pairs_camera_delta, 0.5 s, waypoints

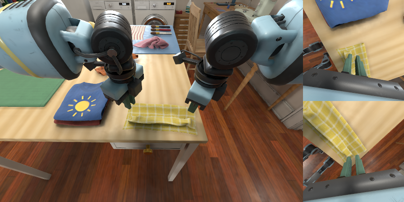R 130 16 379, 1 57 82, 53 -70 48, 13. L -70 6 394, 0 58 82, 53 -69 49, 12. Base. Camera 1171, 0 -67 -74

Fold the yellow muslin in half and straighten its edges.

R: position x=-5 y=-2 z=+14 rotation rx=-5.4 ry=-10.3 rz=-12.3 grip=-3 | L: position x=+5 y=-1 z=+11 rotation rx=-5.0 ry=-10.5 rz=-12.4 grip=-3 | base forward=+0 left=+0 turn_left=+0.0
